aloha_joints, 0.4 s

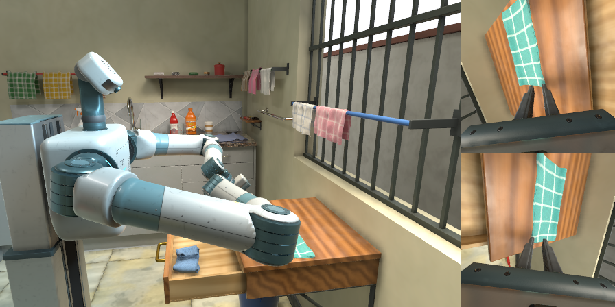R joints 81 26 -97 132 37 -100 19, 572 -69 872, 66 -1 -75, 75 -8 66, 22. L joints 80 39 -95 136 36 -92 3, 580 148 870, 65 -1 -76, -76 7 -65, 21. Torso joints 638. Base. Camera 307 -906 1372, 16 96 -23, 99 -16 -1
[1.398, 0.688, -1.660, 2.368, 0.625, -1.613, 0.048, 0.16, 1.419, 0.456, -1.685, 2.308, 0.647, -1.740, 0.326, 0.17, 0.638, 0.000, 0.000, 0.000]

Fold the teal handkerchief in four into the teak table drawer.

[1.549, 0.672, -1.642, 2.228, 0.992, -1.484, -0.339, 0.19, 1.401, 0.427, -1.516, 2.223, 0.859, -1.781, 0.505, 0.21, 0.637, 0.000, 0.000, 0.000]
